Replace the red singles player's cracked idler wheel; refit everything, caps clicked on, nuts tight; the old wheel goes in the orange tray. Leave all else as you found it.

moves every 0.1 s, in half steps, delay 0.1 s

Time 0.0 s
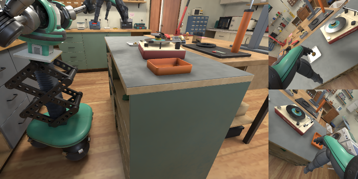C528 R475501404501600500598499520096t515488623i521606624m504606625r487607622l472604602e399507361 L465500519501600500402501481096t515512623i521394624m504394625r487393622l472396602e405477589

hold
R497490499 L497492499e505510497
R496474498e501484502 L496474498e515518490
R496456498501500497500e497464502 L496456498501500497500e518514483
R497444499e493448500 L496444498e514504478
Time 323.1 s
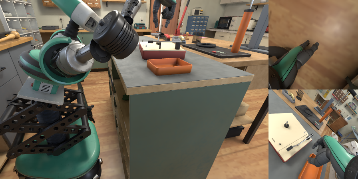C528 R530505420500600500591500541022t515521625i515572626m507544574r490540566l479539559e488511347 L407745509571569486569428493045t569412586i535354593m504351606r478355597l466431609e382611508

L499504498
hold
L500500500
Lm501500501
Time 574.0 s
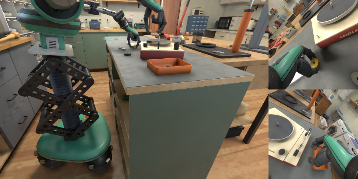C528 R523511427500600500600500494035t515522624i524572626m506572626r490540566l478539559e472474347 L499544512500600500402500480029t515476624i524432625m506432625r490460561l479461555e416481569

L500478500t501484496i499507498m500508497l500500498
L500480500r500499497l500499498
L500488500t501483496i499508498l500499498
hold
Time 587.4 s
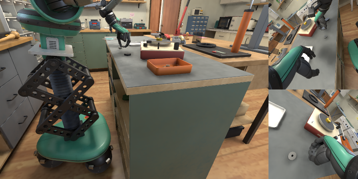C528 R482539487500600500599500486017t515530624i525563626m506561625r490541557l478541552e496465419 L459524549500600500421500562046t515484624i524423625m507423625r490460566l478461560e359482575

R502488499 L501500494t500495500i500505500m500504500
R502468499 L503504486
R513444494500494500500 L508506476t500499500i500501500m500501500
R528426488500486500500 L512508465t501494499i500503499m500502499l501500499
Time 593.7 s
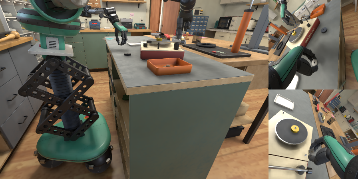C528 R562520451501600500528500596017t517530624i525563626m507561626r490543556l478542551e493475373 L477538501500600500419500558018t516471624i524437625m506438625r490457556l478458551e399487576

L585462493505452497500e578480476
L594456492505448497500
R499498498501500502500 L597454490505446497500
L597454490505446497500
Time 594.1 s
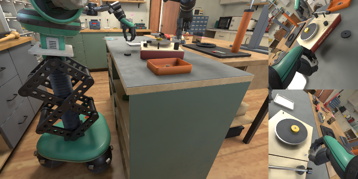C528 R562520451501600500528500596017t516530624i524564626m507561626r490543556l478542551e493475373 L494531500501600502405500530018t515470624i524437625m506439625r490457556l478458551e414484570

L588458491505448497500
R500500500 L575464493505456497500
L557472495503466498500e549478455
L539482497502478499500e532480466
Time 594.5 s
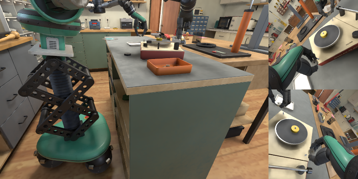C528 R562520451500600500528500596017t516531624i524564626m507561626r490543556l478542551e493475373 L512522497501600505400501494018t515470624i524437625m506439625r490457556l478458551e431480559

Rt501524491m499491496 L521490498502488499500e516490482
hold
hold
hold
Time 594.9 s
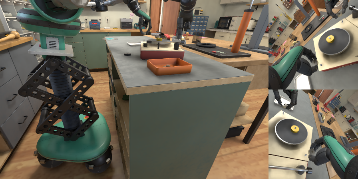C528 R562520451500600500528500596017t516531624i523564626m506561626r490543556l478542551e493475373 L518520497500600506401501483018t515470624i524437625m506439625r490457556l478458551e436477554

hold
hold
R498512497 L498512501497500499500
R498524494 L499526503496500498500
R499532496 L499532503494500499500
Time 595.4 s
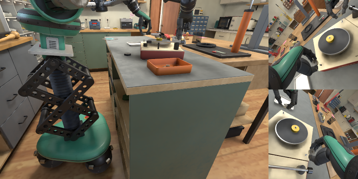C528 R562522450500600500528500596017t515531624i523564626m506561626r490543556l478542551e493476373 L518522497501600505401502483018t515470624i524437625m506439625r490457556l478458551e435478554

R499526498 L498530501
R499522498 L498522501497500499500
R499514498 L497516499
R498508501 L499510498
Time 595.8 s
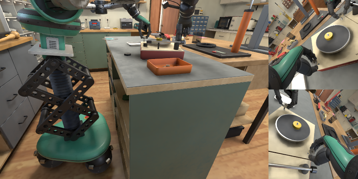C528 R562527450500600500528500596017t515531624i523563626m506561626r490543556l478542551e493478372 L518527497502600503401502483018t515470624i524437625m506439625r490457556l478458551e434482555

R498508501 L500508500i498512496m500512494
R500508500e501496502 L500508500
R500508500 L500508500
L500504500
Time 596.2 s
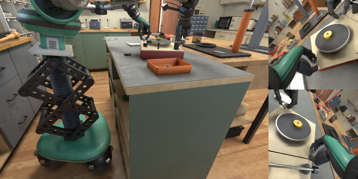C528 R562529450500600500528500596017t515530624i523563626m506561626r490543556l478542551e493478372 L518530497502600503401502483018t515471624i524437625m506439625r490457556l478458551e434483556

Rt501524492i498485495
hold
hold
R500502500 L500502500
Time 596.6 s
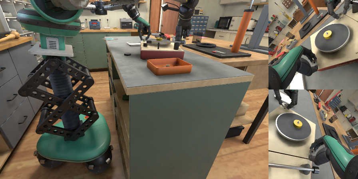C528 R562529450500600500528500596017t515530624i524563626m506561626r490543556l478542551e493478372 L518530497502600503401502483018t515471624i524437625m506439625r490457556l478458551e434483556

R500504500 L500504500
R500506500 L500506500
R500506500 L500506500
R500506500 L500506500
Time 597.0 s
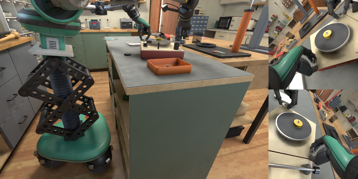C528 R561530450500600500528500596017t514530624i524563626m506561626r490543556l478542551e493478372 L518531497502600503401502483017t515471624i524437625m506439625r490457556l478458551e434484556

R500506500 L500504500
hold
hold
R500504500498534501500t503528489i498484494m500490495 L500502500497534502500t502474490i497513495m499513494e484498516
R499502498498570501500t503529489m500489495 L502500499496570505500
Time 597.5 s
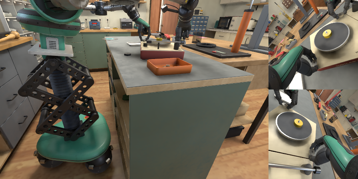C528 R561531450500600501528499596017t514530624i524563626m506561625r490543556l478542551e493479372 L517531497502600503401502483017t515471624i524438625m506439625r490457556l478458551e434484556

R497502499500586500500i497484494 L500500500495588503500t503473490
R497502499500588500500 L500500500497588502500
R496502501498588501500 L501500497498588501500
R496502501498594501500 L501500497498594501500
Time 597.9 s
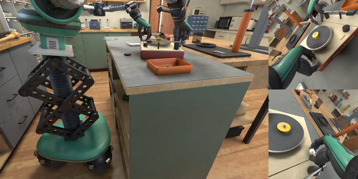C528 R561531450500600500574500567016t512530624i524562625m506562625r490543556l478542551e490474367 L518531497500600501407499537017t516470624i523437625m506439624r490457556l478458551e430486560

R498502501497598499500t507528489 L501500497497600499500
R498502501497602499500 L499500498497602499500e539518459
R498502501497604499500 L499498498499604498500
R498502501498606501500 L499498496500606500500
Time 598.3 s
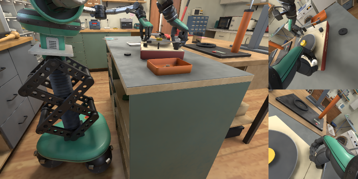C528 R561531450500600500600500505016t512531624i524562626m506562625r490543556l478542551e493471374 L518531497500600500452500588017t516471624i523437625m506440624r490457556l478458551e434490555

R498502501498596501500 L498498497500598500500
R498502501497560499500t507529488 L498498497500560500500
R498500501497524499500 L498498497500522500500t501473490
L498498497500504500500
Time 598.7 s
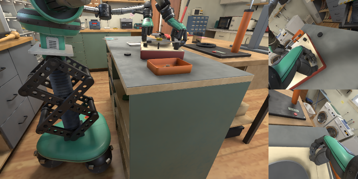C528 R561531450501600500584500445016t512530624i524562625m506562625r490543556l478542551e497470388 L518531497500600500513500599017t516471624i523438625m506440624r490457556l478458551e445490541

Rt508529489
hold
R498500501501498502500t506521493i498489496m499491496 Lt500481494i499509497m500509496
R501500502501494502500t501506498i499497499m500497499 L497496499502496499500t500494499i500503499m500503499
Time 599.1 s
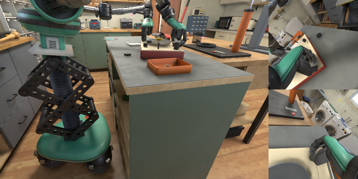C528 R561531450501600499582499443017t513530624i524562625m506562625r490543556l478542551e498470389 L518531497500600499515501599017t515471624i523438625m506440624r490457556l478458551e445490540

R501498502501490502500t499500500i500501500m500501500 L497494499502490499500t500501500i500499500m500499500
R499498503501482502500t500499500i500501500m501502500 L498496501502480499500i500498500m500498500
R499498503500468500500t500499500i500502500m500503500 L498496501500466500500t501500499i500497500e479498536
R498500501500436500500t500499500i500502500m500502500 L499492503502436499500t501501499i500497500m500498500
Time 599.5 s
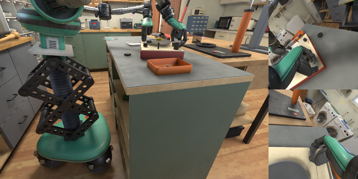C528 R561531450500600500586500449021t512528624i524564626m506563626r490543556l478542551e497470388 L518531497500600500508500600022t514475625i523437625m506438625r490457556l478458551e444490542

R497500499501408502500t501495500i500506500m500506500r500499502l500499501e476506422 L498488501503410501500t501504499i500494500m500493500r500501502l500501501
R496498498501396502500t502493500i500507500m500508500r500498504l501498503 L498490501502396499500t500505500i500494500m500490500r500502504l500501503
R497498499503394501500t502495500r500498507l501498506 L498494501499394498500t500503500r500501503l501502506
R499500498502398499500m500503500l500500504e477514448 L500498500499398498500m500496501r500501506l500500504e463468538
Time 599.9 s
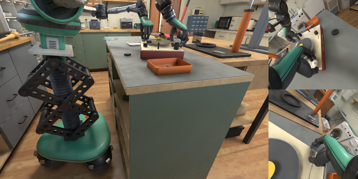C528 R561531450500600499600500504031t513523624i524569626m506570626r490542557l478541552e493472375 L517529497499600501453499588031t515478624i523431625m506431625r490458558l478459552e434489555

R501500497502404499500t501500500l500499502 L499500498499404498500m501500500l500500502
R503498498503408501500m500499500r500500502l500500502 L499504498500408500500r500500504l500500502e497494502
R503498498503412501500r500500502 L499510498500410500500i501499500m500501500r500500502
R503498501503410501500r500500502 L502510499500408500500r500500502
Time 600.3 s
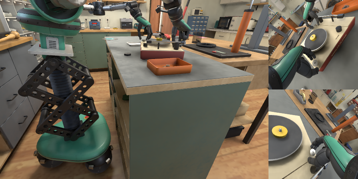C528 R561531450500600499574501568036t515521624i524572626m506573626r490541563l478540557e490475367 L517529497500600500407500537035t515479624i523429625m507428625r490459564l478460556e429485560

R502500499500404500500r500500502l501500501 L503504501502402499500l500500502
R502500499502398499500 L502500499502398499500r500501501
R500498500503394501500l500500501 L500498500502394499500e556486437
R498498501503410501500l500499501 L500498500501408502500l501501501e553480435
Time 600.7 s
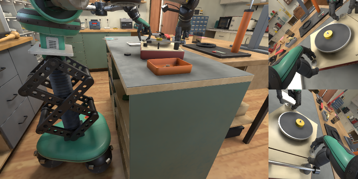C528 R561530450500600499515501599035t515521624i524572626m506572626r490540565l479540558e494480375 L517531497500600499405500470035t515479624i524428625m506428625r490459566l478460559e436485554

R499498503502448499500 L500498500501446502500
R498498501499482498500
hold
hold
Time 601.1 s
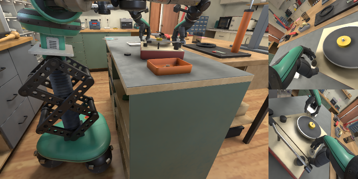C528 R561531450500600501473499596035t515521624i524572626m506572626r490540566l478539559e498482387 L518531497500600499425500433035t515479624i524428625m506428625r490460566l479461560e442482545

hold
hold
R503500501 L501502502
hold
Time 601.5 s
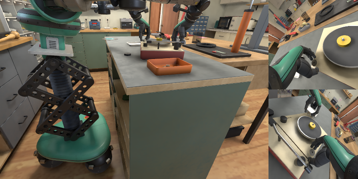C528 R561530450500600500473500596035t515521624i524572626m506572626r490540566l478539559e498482387 L518531497500600500425500433035t515479624i524428625m506428625r490460566l479461560e443482545

R500500500
hold
hold
Rt500502500i500497500m500498500 Lm500501500
R500500500500502500500t500505500i500494500m500494500 L500500500500502500500t500496500i500504500m500505500
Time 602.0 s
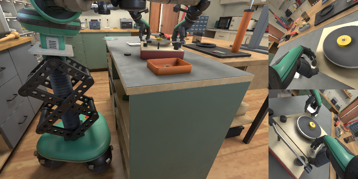C528 R561531450500600500473500596035t515521624i524572626m506572626r490540566l478539559e498482388 L518531497500600500425500434035t515479624i524428625m506428625r490460566l479461560e443483545

Rt500505500
Rt500505500i500494500m500494500 Lm500505500
R500498500500502500500t500504500i500494500m500494500 L497498499500502500500t500497500i500504500m500505500
Rt500504500i500494500m500494500 Lm500505500
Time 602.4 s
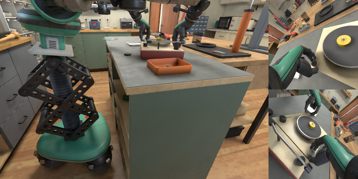C528 R561531450500600500474500597023t515527624i524565626m506565626r490540566l478539559e498482387 L518531497500600500425500434027t515475624i524432625m506434625r490460566l479461560e442483545

R499498498500502500500t500499500i499499500m500494500 L500498500t500497500i500504500m500505500
R499500498500508500500t500505498i499495498m500497498 L500500500500508500500t500497501i500504501m500500499
R499500498500544500500t502517495i498490497m500493496r500500498l500501498 L499500498500544500500t500501500
R501500497498582501500t503527491i498486495m499489494r500500497l501500497 L499500498500582500500i500505500m500499500e456498557
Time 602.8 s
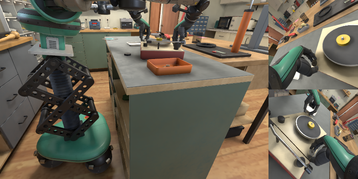C528 R561531450500600500480500598019t515527624i524562626m506561626r490540566l478539559e498482386 L518531497500600500421500439022t515473625i524436626m506436625r490460566l479461560e442483546

R498498497500598500500t504529490i497485495m499488495l501501497 L497500499500598500500t500490497i499505498m500506498r500499499l500500499
R497500499502596499500i497484494m499487494r500500497l501501498 L498498501498598501500t502479494i498509496m500511496r500500497l500500497
R497500499502594499500r500500497l501500498 L500500500497594499500t502472490i497513495m500515494
R497500502500592500500l500500498 L500498500497592499500t502474491r500500497l501500497e470500528
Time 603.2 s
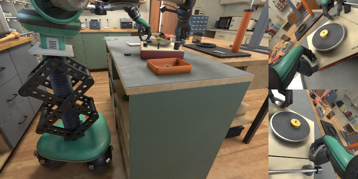C528 R561531450500600500553500585017t514530624i524562626m506561625r490540561l479540556e491479368 L518531497499600500401499510018t516470624i524438625m506437625r490460563l479461557e431484558

R497500502500592500500r500500497l500500498 L500498500497592499500r500500497l501499498
R497500502500592500500 L500498500497592499500m499514494r500500497l501499498
R497500502498594501500r500501497l500501498 L500498500497594499500t501474490r500500497l500500498
R498500504497598499500 L500498500500600500500
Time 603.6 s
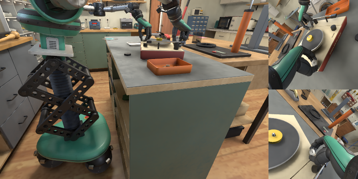C528 R561531450500600500591500542016t513530624i524562625m506561625r490540559l479540553e490476367 L518531497499600500422499563017t517471624i524439625m507438625r491460561l479460555e430485560

R498500504497604499500 L500498500499604498500t500474490r500499497l500500498e545518452
R499500503497608499500r499501499l500501499 L500498500499610498500
R499500503497612499500 L500498500500612500500
R501500504497586499500 L499496498498586501500r499499499l500499499
